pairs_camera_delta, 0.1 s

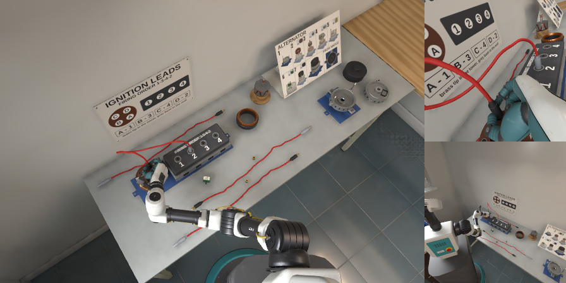R -279 101 1326, -63 -25 73, 65 -69 32, 7, tips 18 30 109, 18 58 110, 7 46 62, -10 43 56, -22 42 51. Base. Camera 1374, -1 -43 -90

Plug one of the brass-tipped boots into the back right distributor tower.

position x=+1 y=+0 z=+0 rotation rx=+0.0 ry=-0.1 rz=+0.2 grip=+12 thumb thumb_x=-2 thumb_y=-10 thumb_z=-1 index index_x=-1 index_y=+13 index_z=-2 middle middle_x=+0 middle_y=-1 middle_z=+4 ring ring_x=+0 ring_y=-1 ring_z=+3 little little_x=+0 little_y=-1 little_z=+3 | base forward=+0 left=+0 turn_left=+0.0
